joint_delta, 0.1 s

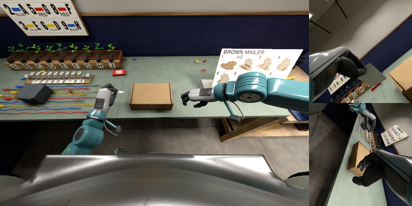R joints 74 70 -90 135 65 -41 -4, 353 -171 154, 21 0 -98, 33 94 7, 31, tips 15 24 124, 21 70 126, 4 70 125. L joints -20 28 -20 138 -51 -33 62, 405 189 183, 81 -7 -58, -57 5 -82, 0, tips 15 -40 123, 21 -50 125, 4 -52 124. Torso joints 472. Base. Head 0 57. Camera 95 0 565, 54 0 -84, 0 -100 0

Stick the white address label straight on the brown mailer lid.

R516440500414578499406501t500500501i500500500m500500500 L559434436464483466450500t502489496i499510496m500504498
